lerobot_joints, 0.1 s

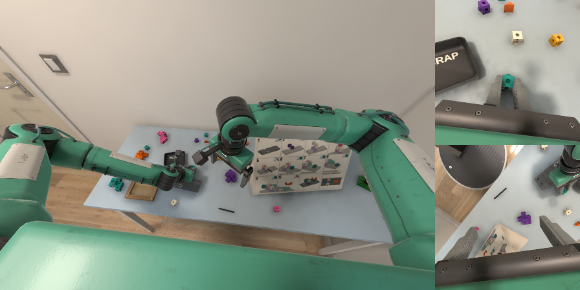R joints 80 18 -79 124 86 -101 -38, 382 3 1059, 0 1 -100, 61 79 1, 110. L joints 73 47 -124 116 -3 -50 -79, 532 181 798, 67 -24 -70, -32 -95 1, 19. Torso joints 695. Base. Head 6 50. Camera 132 10 1481, 64 7 -77, 11 -99 0
{"right_j1.pos": 80.1, "right_j2.pos": 18.1, "right_j3.pos": -78.7, "right_j4.pos": 124.1, "right_j5.pos": 86.4, "right_j6.pos": -101.3, "right_j7.pos": -37.7, "right_grip.pos": 100, "left_j1.pos": 72.7, "left_j2.pos": 46.6, "left_j3.pos": -123.6, "left_j4.pos": 115.7, "left_j5.pos": -3.2, "left_j6.pos": -50.2, "left_j7.pos": -78.7, "left_grip.pos": 17, "t1.pos": 695.0, "forward.pos": 0.0, "left.pos": 0.0, "turn_left.pos": 0.0, "pan.pos": 6.2, "tilt.pos": 50.0}

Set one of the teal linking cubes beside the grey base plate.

{"right_j1.pos": 80.1, "right_j2.pos": 18.1, "right_j3.pos": -78.7, "right_j4.pos": 124.1, "right_j5.pos": 86.4, "right_j6.pos": -101.3, "right_j7.pos": -37.7, "right_grip.pos": 100, "left_j1.pos": 72.9, "left_j2.pos": 46.8, "left_j3.pos": -123.6, "left_j4.pos": 116.0, "left_j5.pos": -3.0, "left_j6.pos": -50.2, "left_j7.pos": -78.9, "left_grip.pos": 0, "t1.pos": 695.1, "forward.pos": 0.0, "left.pos": 0.1, "turn_left.pos": 0.0, "pan.pos": 6.2, "tilt.pos": 50.0}
